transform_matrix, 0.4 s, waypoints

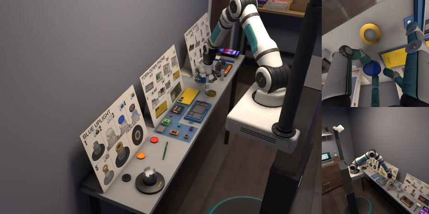R 538 -345 76, 17 -12 -98, 93 36 12, 42, tips 0 -30 132, 101 -33 138, 16 22 132, -17 23 132, -102 -33 138. Base. Camera -221 1293 1166, 44 -68 -58, -84 -54 0
matrix: -0.334 0.926 0.173 0.538 0.927 0.356 -0.117 -0.345 -0.170 0.122 -0.978 0.076; gripper: 0.042; thumb: 0.000 -0.030 0.132; index: 0.101 -0.033 0.138; middle: 0.016 0.022 0.132; ring: -0.017 0.023 0.132; little: -0.102 -0.033 0.138
base: 0.000 0.000 0.000

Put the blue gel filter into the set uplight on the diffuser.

matrix: -0.036 0.873 0.486 0.574 0.960 0.166 -0.227 -0.250 -0.279 0.458 -0.844 0.120; gripper: 0.040; ring: -0.017 0.021 0.132
